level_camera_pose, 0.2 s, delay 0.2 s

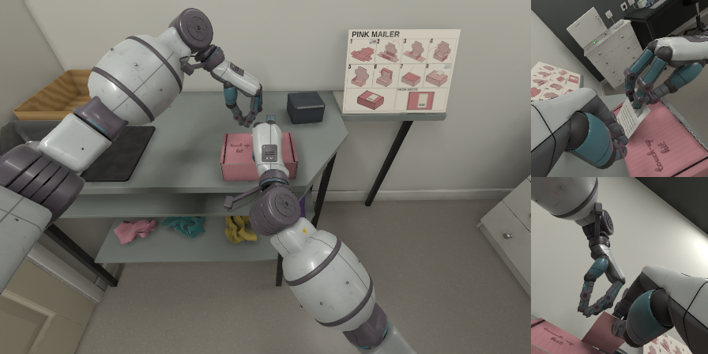R -2 391 541, 0 42 91, 1 -91 42, 0, tips 22 49 153, 30 65 154, 6 68 154. L -62 393 616, -2 100 3, -100 -2 -4, 0, tips 21 -51 152, 30 -66 155, 6 -64 154. Base. Head 0 46. Camera 526, 0 72 70, 100 0 0
R499598385500542591501409542000t500500500i500500500m500500500 L484598404498600503400498496000t500500500i500500500m500500500 B500500500 E500500

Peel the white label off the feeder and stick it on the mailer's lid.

R499603383502542591501409542000t500509497i500493498m500496498 L497601405498600504400498495000t501497500i500502500 E500499
